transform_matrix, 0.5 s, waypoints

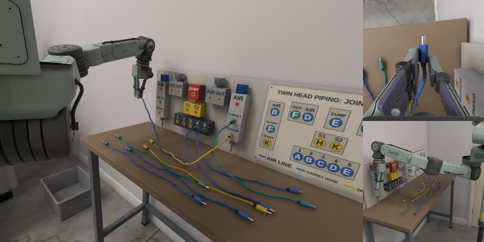R 747 394 200, 2 20 -98, 99 -11 0, 14. Base. Camera 166 -353 353, 76 58 -29, 63 -77 8
matrix: 0.107 0.994 0.020 0.747 0.973 -0.108 0.204 0.394 0.205 -0.002 -0.979 0.200; gripper: 0.014
base: 0.000 0.000 0.000

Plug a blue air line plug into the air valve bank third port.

matrix: 0.406 0.910 0.081 0.717 0.892 -0.414 0.182 0.270 0.199 -0.001 -0.980 0.140; gripper: 0.000
